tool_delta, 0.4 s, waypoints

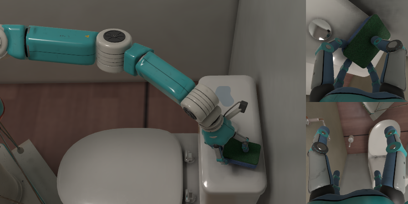R -451 867 287, 0 100 0, 78 0 62, 126, tips 0 -73 123, 72 0 123, 0 72 123, -72 0 123. L 136 1079 504, 38 92 -12, 88 -40 -25, 57, tips 0 45 123, 35 0 124, 0 -25 123, -36 0 124. Camera 1125, -5 85 52, 100 6 0

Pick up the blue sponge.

R500500499500500500500 L581480465500494514500t500500500i494500499m500500500r507500499
